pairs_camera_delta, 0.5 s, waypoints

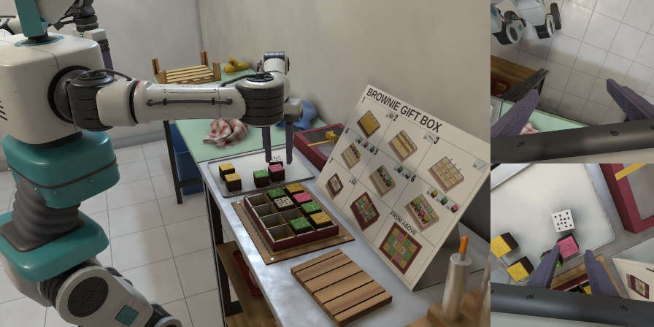R 92 -15 1191, 7 88 46, 94 9 -32, 47. L -464 -260 1391, 8 88 46, -72 -27 64, 128. Base. Camera 620, -8 -88 -47

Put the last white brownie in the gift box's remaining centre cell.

R: position x=-6 y=-25 z=+52 rotation rx=-1.4 ry=-19.6 rz=-10.4 | L: position x=+0 y=+0 z=+0
